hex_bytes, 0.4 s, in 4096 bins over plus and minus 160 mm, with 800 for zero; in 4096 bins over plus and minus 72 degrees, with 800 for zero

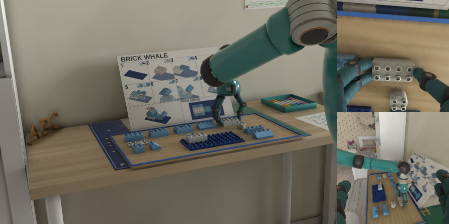R 508 106 1464, -99 12 -8, -9 -6 99, 126, tips 0 -75 146, 12 74 147, -12 74 147. L 201 453 1501, 0 100 0, 94 0 35, 62, tips 0 40 146, 12 -39 147, -12 -39 147. Base. Camera 1228, -1 27 96, 100 5 0

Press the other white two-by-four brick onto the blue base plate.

8008008008008008000008008008008008008008008008007ED7DE73E800800800A888006D07A78008C67CD8008D67CD800800800
